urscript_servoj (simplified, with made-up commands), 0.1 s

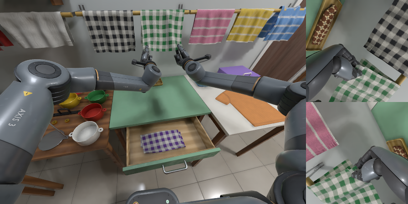R joints 74 69 -85 84 -36 -28 -64, 789 -230 1113, 74 32 59, 65 -16 -74, 0, tips 17 39 124, 24 51 125, 6 46 124, -14 43 56. L joints 98 29 -106 77 4 -67 -79, 770 -33 1119, 78 -18 60, -62 -30 73, 0, tips 17 -39 124, 24 -51 125, 6 -47 125, -14 -43 56. Torso joints 565. Base. Head -6 45. Camera 131 -8 1322, 71 -7 -70, -10 -100 0
right: servoj([1.2865, 1.2061, -1.4886, 1.4722, -0.6332, -0.4808, -1.1159])
right: rq_move(255)
right: set_thumb([0.017, 0.039, 0.124])
right: set_index([0.024, 0.051, 0.125])
right: set_middle([0.006, 0.046, 0.124])
right: set_ring([-0.014, 0.043, 0.056])
left: servoj([1.7132, 0.5130, -1.8575, 1.3520, 0.0705, -1.1626, -1.3738])
left: rq_move(255)
left: set_thumb([0.017, -0.039, 0.124])
left: set_index([0.024, -0.051, 0.125])
left: set_middle([0.006, -0.047, 0.125])
left: set_ring([-0.014, -0.043, 0.056])
set_torso([0.565])
set_base([0.000, 0.000, 0.0000])
set_head([-0.0985, 0.7815])

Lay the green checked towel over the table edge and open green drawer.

right: set_thumb([0.021, 0.067, 0.112])
right: set_index([0.023, 0.035, 0.118])
right: set_middle([0.006, 0.034, 0.117])
right: set_ring([-0.013, 0.042, 0.057])
left: set_thumb([0.020, -0.066, 0.112])
left: set_index([0.023, -0.036, 0.118])
left: set_middle([0.006, -0.035, 0.117])
left: set_ring([-0.013, -0.042, 0.057])
